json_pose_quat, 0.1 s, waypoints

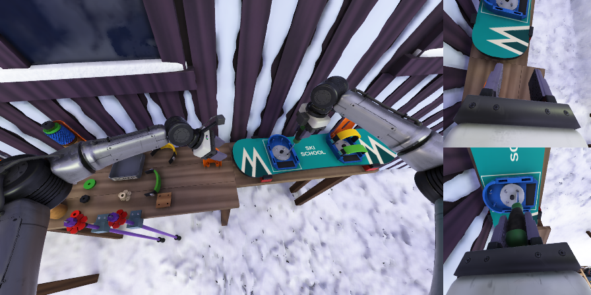R 578 -361 223, 0 0 -100, -99 -13 0, 29. L 536 -35 207, 0 -71 -71, -100 0 0, 50. Base. Head -6 55. Camera 232 -8 661, 57 -6 -82, -11 -99 0
{"right": {"position": [0.578, -0.361, 0.223], "rotation": [0.002, 0.753, -0.658, 0.001], "gripper": 0.029}, "left": {"position": [0.536, -0.035, 0.207], "rotation": [0.270, 0.655, -0.652, 0.271], "gripper": 0.050}, "base": [0.000, 0.000, 0.000], "head": [-0.107, 0.960]}

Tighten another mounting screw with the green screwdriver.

{"right": {"position": [0.579, -0.360, 0.221], "rotation": [-0.001, 0.637, -0.771, 0.003], "gripper": 0.000}, "left": {"position": [0.536, -0.036, 0.207]}, "head": [-0.124, 0.959]}
